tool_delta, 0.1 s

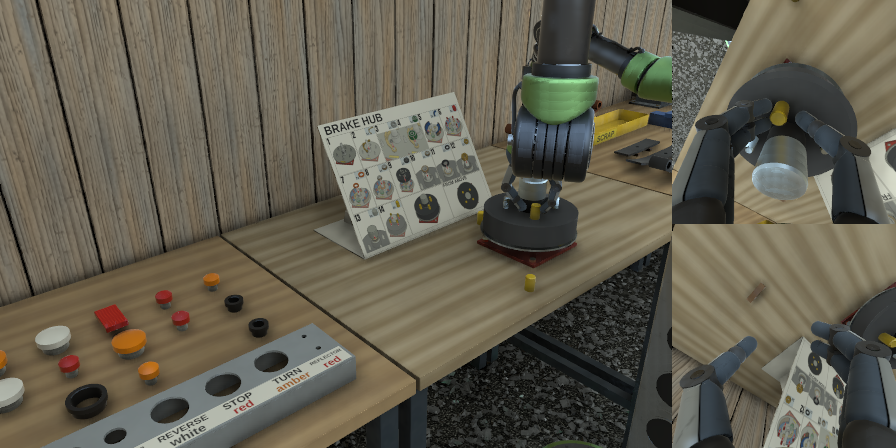R 472 416 1424, 0 100 0, -2 0 -100, 59, tips 0 -39 145, 12 38 146, -12 37 146. L 377 499 1116, 12 99 -4, -93 13 33, 26, tips 0 21 145, 12 -21 146, -12 -21 146. Base. Camera 618, -2 43 90, 100 5 0

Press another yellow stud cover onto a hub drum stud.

R500500500500500500501t500500500i500500500m500500500 L499503453499498499501t500501500i500500500m500499500 B500500500
